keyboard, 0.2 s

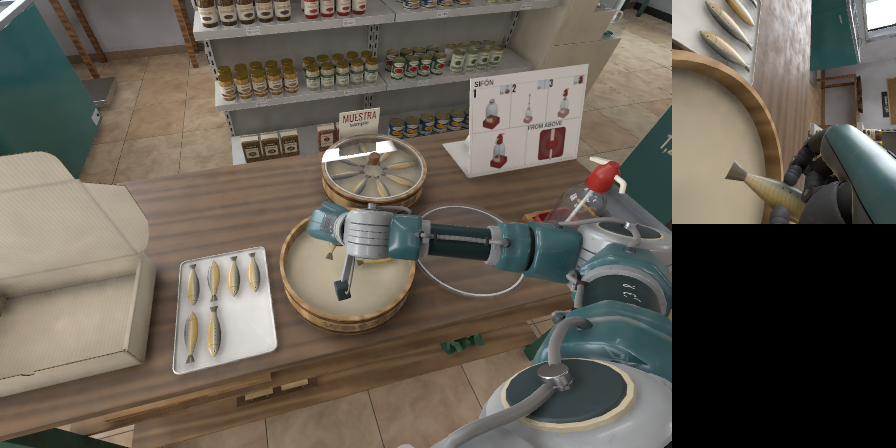R -1 561 449, 24 81 53, -92 1 40, 11, tips 18 29 106, 18 64 108, 6 44 66, -10 42 59, -22 41 53. Base. Camera 1498, 0 76 65, 100 0 0

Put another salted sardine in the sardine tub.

> d34 f4 w27 k1 e4 j1 x2
